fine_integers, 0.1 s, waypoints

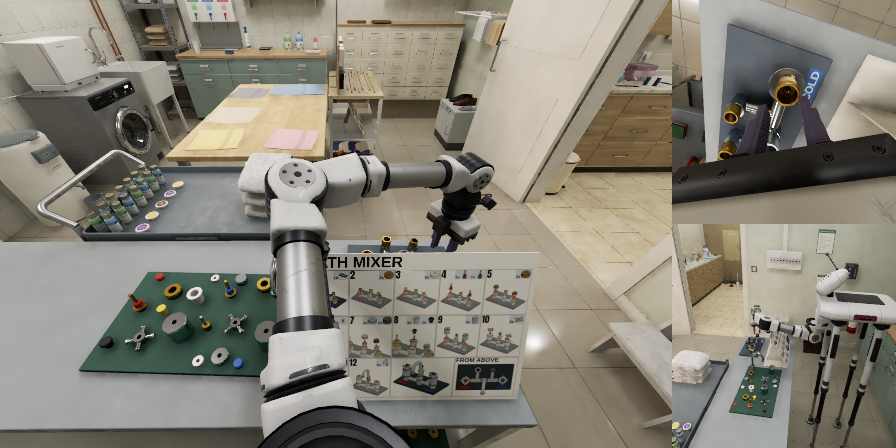R 717 -275 967, 0 0 -100, -88 -48 0, 35. Base. Camera 254 -1 1461, 75 0 -66, 0 -100 0
71698,-27495,96653,26981,-16032,22,3514,0,0,0

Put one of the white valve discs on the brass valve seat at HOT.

72397,-19416,97729,27000,-16092,42,3514,3,6,-3
